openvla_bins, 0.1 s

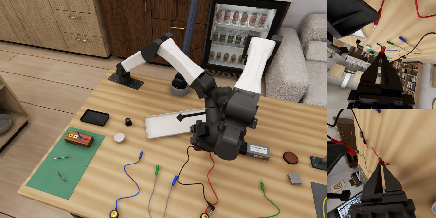R 156 141 788, 6 100 -3, -27 5 96, 8. L 116 132 712, -64 36 68, -6 85 -52, 9. Camera 1562, -1 -68 -74

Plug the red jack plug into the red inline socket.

128 129 128 126 118 128 0 122 127 129 127 131 135 0
